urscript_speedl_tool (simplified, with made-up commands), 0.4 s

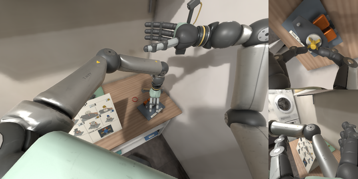R 50 134 345, -99 7 9, 9 2 100, 126, tips 0 -75 145, 23 74 147, 0 74 147, -23 74 147. L 145 628 423, 0 100 -3, 8 3 100, 23, tips 0 21 129, 23 -102 129, 0 -20 130, -23 -102 130. Base. Camera 738, 0 76 65, 100 0 0

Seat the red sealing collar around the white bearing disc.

right: speedl(in_tool([0.000, 0.000, 0.000, 0.00, 0.00, 0.00]), a=5)
right: rq_move(0)
right: set_thumb([0.000, 0.000, 0.000])
right: set_index([0.000, 0.000, 0.000])
right: set_middle([0.000, 0.000, 0.000])
right: set_ring([0.000, 0.000, 0.000])
left: speedl(in_tool([-0.001, 0.000, -0.003, -0.06, 0.01, 0.00]), a=5)
left: rq_move(229)
left: set_thumb([0.000, -0.014, 0.000])
left: set_index([0.000, 0.000, 0.000])
left: set_middle([0.000, 0.012, -0.001])
left: set_ring([0.000, 0.000, 0.000])
set_base([0.000, 0.000, 0.000])
